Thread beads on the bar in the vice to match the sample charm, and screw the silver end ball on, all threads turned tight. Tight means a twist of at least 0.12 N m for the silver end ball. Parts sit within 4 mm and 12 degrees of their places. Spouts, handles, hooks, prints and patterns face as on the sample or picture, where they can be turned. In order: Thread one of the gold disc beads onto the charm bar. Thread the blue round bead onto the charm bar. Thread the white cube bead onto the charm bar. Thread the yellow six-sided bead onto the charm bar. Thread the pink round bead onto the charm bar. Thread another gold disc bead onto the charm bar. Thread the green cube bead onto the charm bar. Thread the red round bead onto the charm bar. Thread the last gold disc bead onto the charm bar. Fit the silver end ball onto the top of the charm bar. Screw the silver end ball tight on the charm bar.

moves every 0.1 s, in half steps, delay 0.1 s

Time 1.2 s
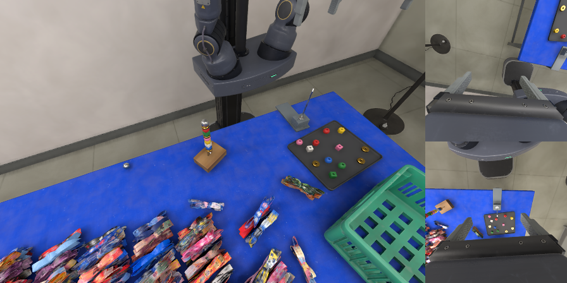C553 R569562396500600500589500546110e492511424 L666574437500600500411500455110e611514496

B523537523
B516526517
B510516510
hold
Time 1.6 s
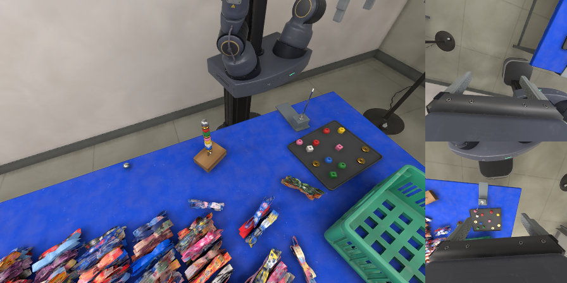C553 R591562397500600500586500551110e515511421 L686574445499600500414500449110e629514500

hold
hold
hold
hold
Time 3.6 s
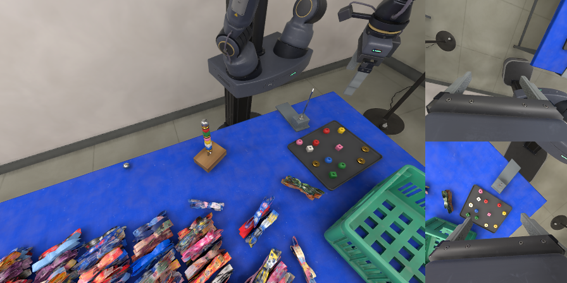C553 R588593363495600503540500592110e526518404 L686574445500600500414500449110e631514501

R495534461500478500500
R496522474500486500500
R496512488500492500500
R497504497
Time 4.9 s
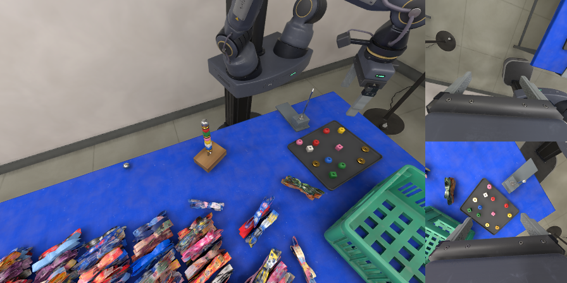C553 R587600355494600502525500597110e529522398 L686574445500600500414500449110e631514501

hold
R497500501
R498502499500500500460
R494506498499498502460
R492512492500494504460
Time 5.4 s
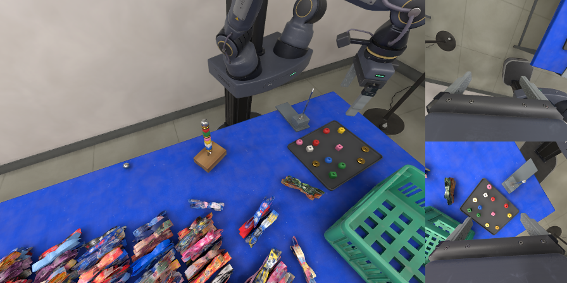C553 R587600355494600502525500597110e529522398 L686574445500600500414500449110e631514501

R487528484502488510500
R483544473503480514460
R481556468501474518460
R476564464502472520466
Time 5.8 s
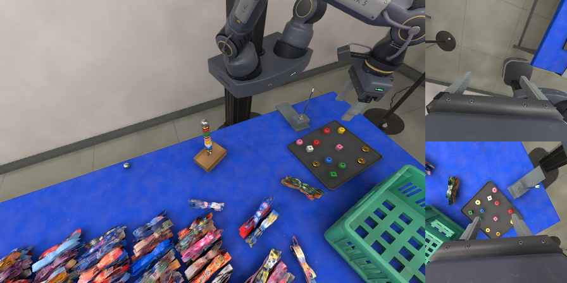C553 R585607350485599502514500599063e532525395 L686574445500600500414500449110e631514501

R477564462502472522500
R477564462500472522500
R475566461498470521500
R475566461495470522500
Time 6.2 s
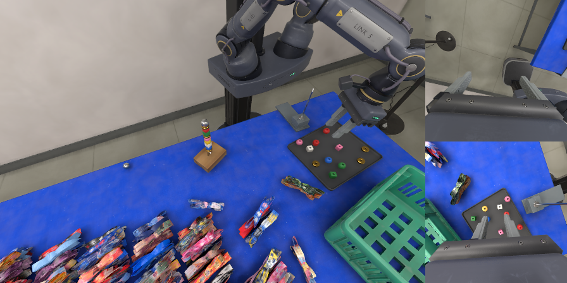C553 R580622342469595498492499600036e540534388 L686574445500600500414500449110e631514501

R479560463494472519500
R480558466494474519500
R480548470496478516500
R487536479495484511500
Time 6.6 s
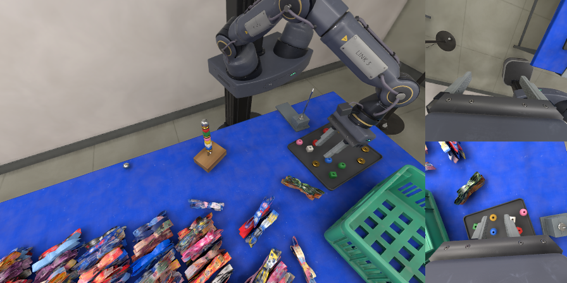C553 R576635334456589488472500596036e548542384 L686574445500600500414500449110e631514501

R490522487497490507500
R494512493498494504500
hold
hold
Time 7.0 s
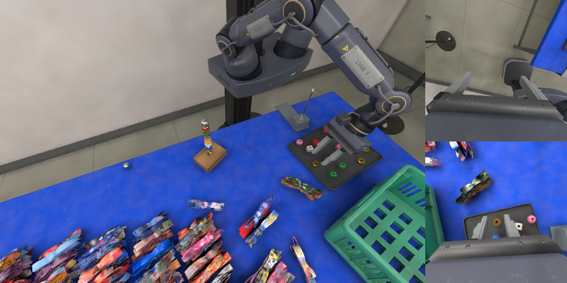C553 R574640331453587483466500594036e550546382 L686574445500600500414500449110e631514501

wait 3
R497504501
R499512502
R499524502
R499532502
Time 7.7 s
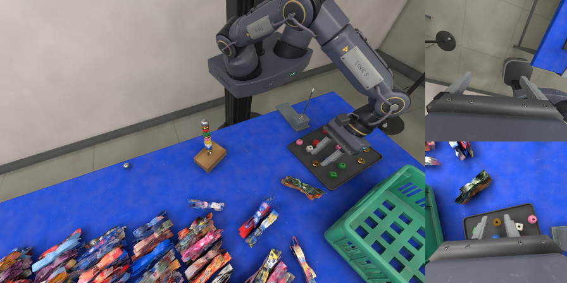C553 R574641331453587483466500594036e551547382 L686574445500600500414500449110e631514501

R497532501
R497524501
R497516501
R498508499
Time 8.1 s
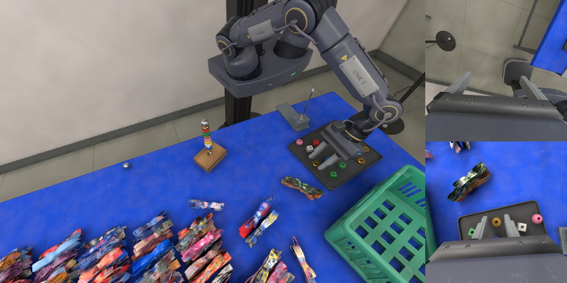C553 R574648331453587483466500594036e553550381 L686574445500600500414500449110e631514501

hold
hold
R499498502500500500482
hold
hold
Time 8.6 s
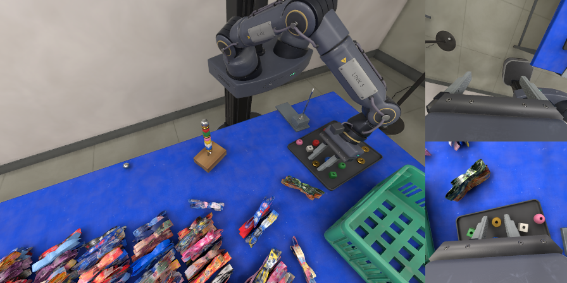C553 R574649331453587483466500594036e553551380 L686574445500600500414500449110e631514501

hold
hold
hold
hold
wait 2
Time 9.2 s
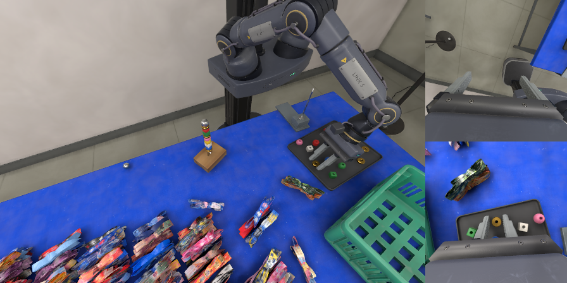C553 R574649331453587483466500594023e553551381 L686574445500600500414500449110e631514501

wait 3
R497490501
R497476501
R498446504
R500422511
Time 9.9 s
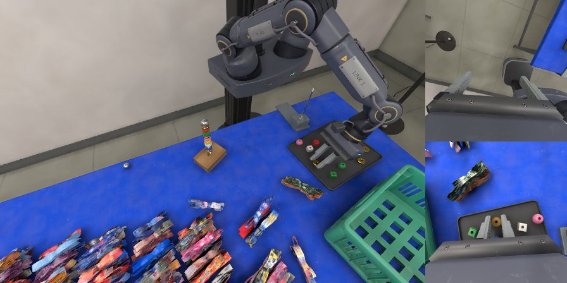C553 R574646331453587483466500594022e552550381 L686574445500600500414500449110e631514501

R502406527
R505406545
R509408562
R509418571
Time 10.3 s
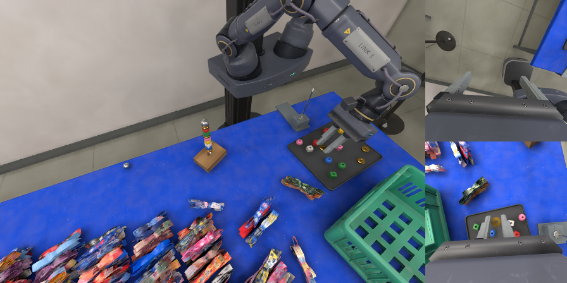C553 R575628336453587483465500594022e548538387 L686574445500600500414500449110e631514501

R511420578
R511428578
R511432583
R511440587
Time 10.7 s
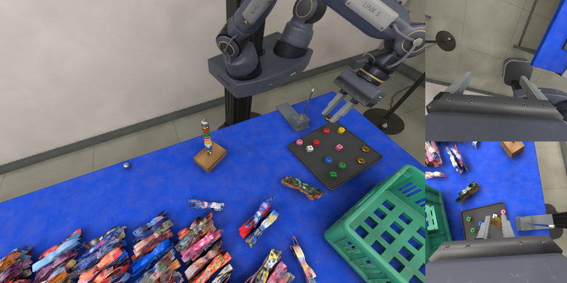C553 R578611352453587483465500594022e543528397 L686574445500600500414500449110e631514501

R511458587
R512474585
R511490578
R508500564
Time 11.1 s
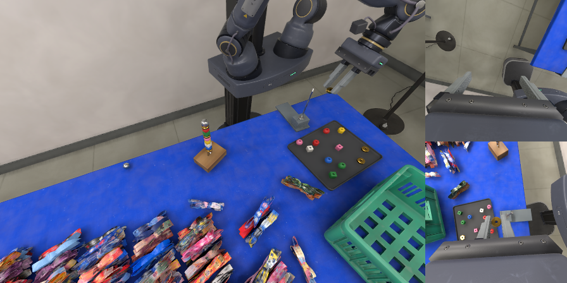C553 R581601371453587483465500594022e540521406 L686574445500600500414500449110e631514501

R504504543
R501502524
hold
hold
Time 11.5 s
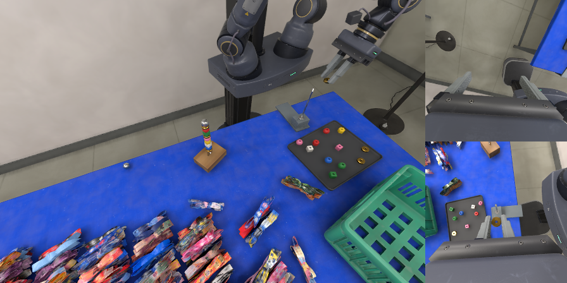C553 R583602381453587483466500594022e541520409 L686574445500600500414500449110e631514501

hold
R497500501
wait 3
R490498498
R483498495
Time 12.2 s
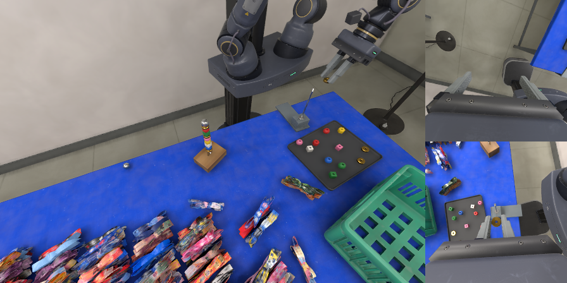C553 R583602381453587483466500594022e541520409 L686574445500600500414500449110e631514501

R468500489
R458502487
R458504487
R464506487
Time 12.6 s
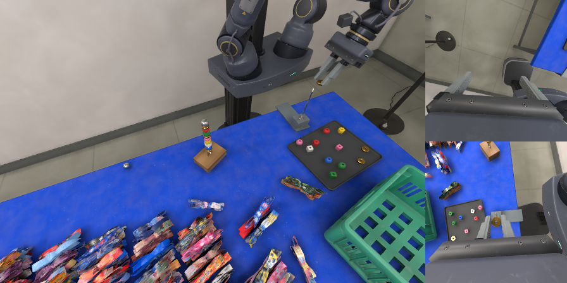C553 R576602378453587483466500594022e536518409 L686574445500600500414500449110e631514501

R477510493
R490514498
R497520501
R497526501
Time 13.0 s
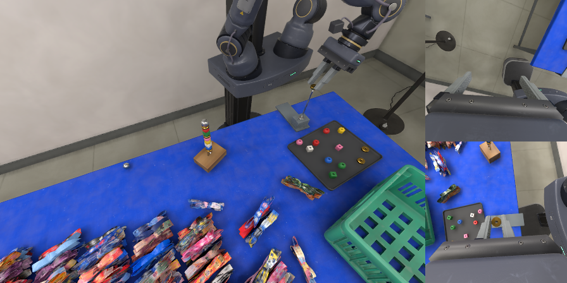C553 R572605377453587483466500594022e533518408 L686574445500600500414500449110e631514501

R497542501
R497560501
R497574501
R497578501
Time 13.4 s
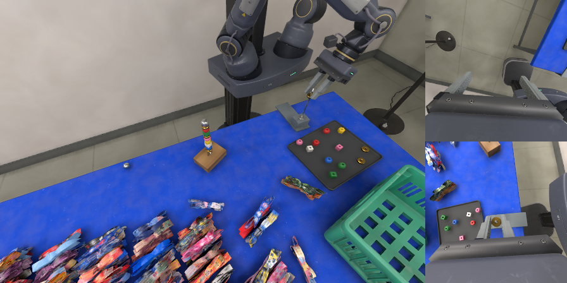C553 R572616377453587483466499594022e537520406 L686574445500600500414500449110e631514501

R497580501
R499576502
R499562502
R497546501
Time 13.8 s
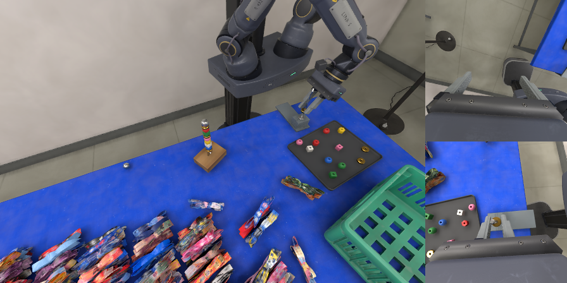C553 R572633377453586483466499594022e546526402 L686574445500600500414500449110e631514501

R497530501
R498514499498500499512
hold
R497500501
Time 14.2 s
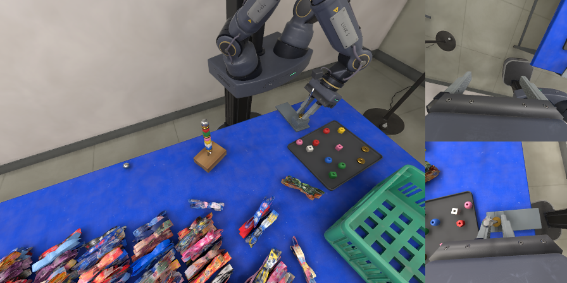C553 R572639377453586483466500594024e549529400 L686574445500600500414500449110e631514501

hold
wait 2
R505494504
R515490506
R531482513
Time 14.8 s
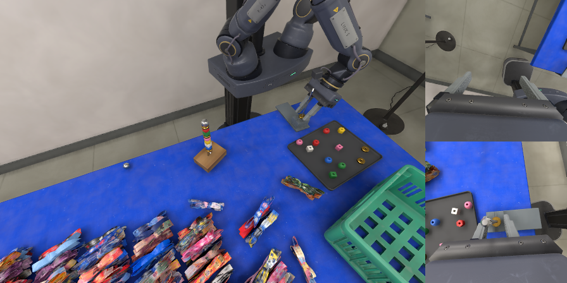C553 R573638377453587483466500594034e550529400 L686574445500600500414500449110e631514501

R544474514
R549470497
R546472472
R530480439
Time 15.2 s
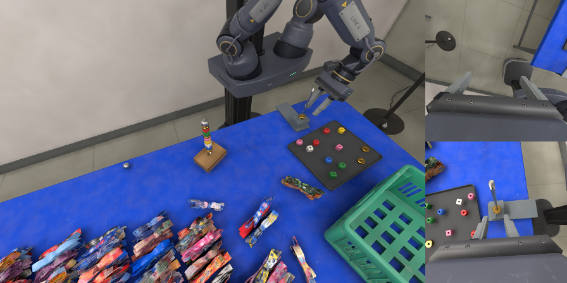C553 R582633378453586482466500594034e553530402 L686574445500600500414500449110e631514501

R508492412
R496498401
R494498396
R494500400500498500500
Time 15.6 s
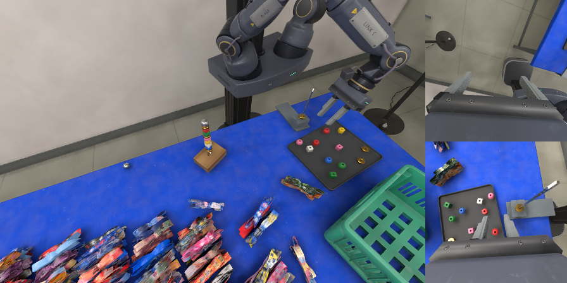C553 R586631361453587483466500594034e554535396 L686574445500600500414500449110e631514501

R494504400
R496514412
R495526424
R496538453
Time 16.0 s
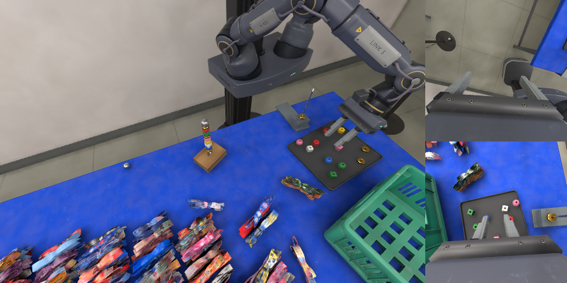C553 R585632340453586483465499594034e555544388 L686574445500600500414500449110e631514501

R496542479
R498532495
R498518499
hold
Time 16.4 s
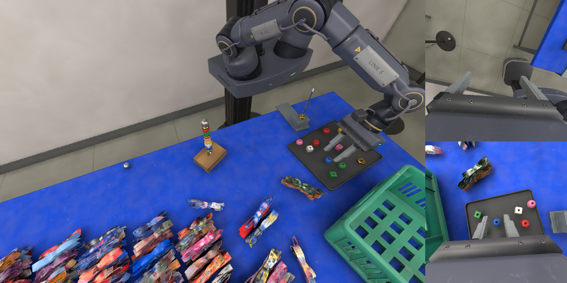C553 R585640333453586483465500594034e557551384 L686574445500600500414500449110e631514501

R497500501
hold
hold
R497508501
R497518501
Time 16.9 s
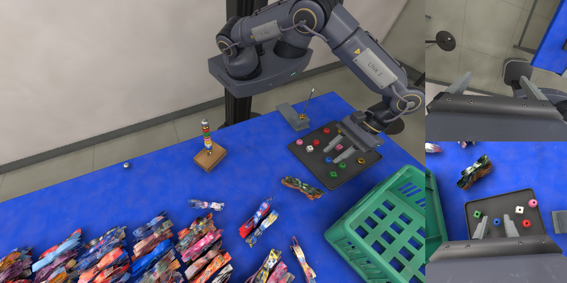C553 R585642333453586483465500594034e558551384 L686574445500600500414500449110e631514501

R497526501
R499528502
R499522502
R497512501
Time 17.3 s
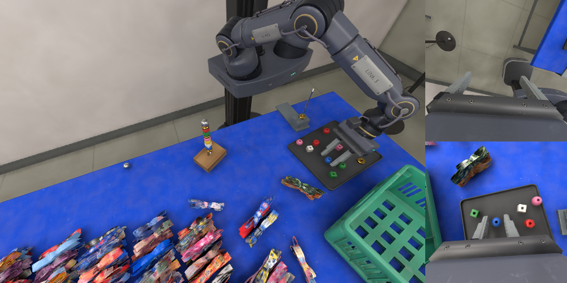C553 R585647333453586483465500594034e559554383 L686574445500600500414500449110e631514501

hold
hold
R499498502500500500483
hold
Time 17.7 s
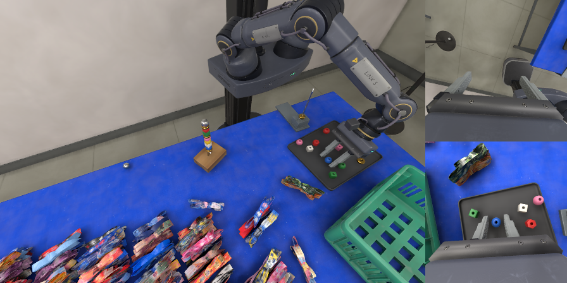C553 R585648333453586483465500594034e559555382 L686574445500600500414500449110e631514501

hold
R498500499
hold
hold
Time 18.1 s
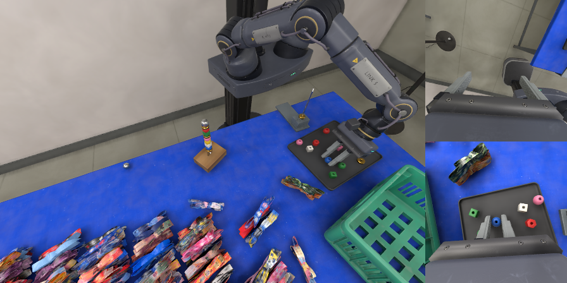C553 R585649333453586483465500594021e559555382 L686574445500600500414500449110e631514501

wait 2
R497490501
R497478501
R497452503
R497426507
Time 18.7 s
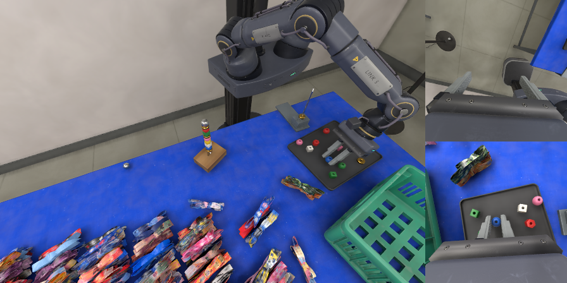C553 R585646333453586483465500594020e559554383 L686574445500600500414500449110e631514501

R493410521
R486406538
R483410551
R480414559
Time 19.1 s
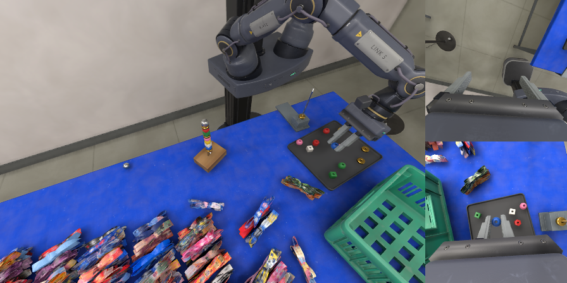C553 R584629337453587482465500594020e554542388 L686574445500600500414500449110e631514501

R478420564
R477424571
R477434575
R477444577
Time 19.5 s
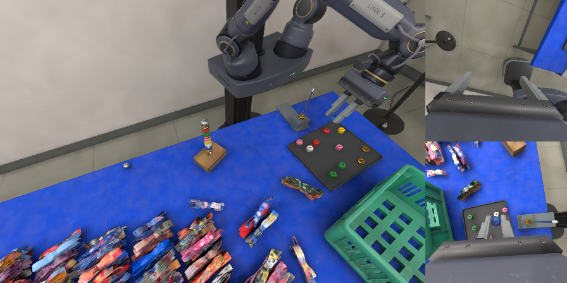C553 R580611351453587482465500594020e545528397 L686574445500600500414500449110e631514501

R476460579
R473476580
R478492569
R483500556
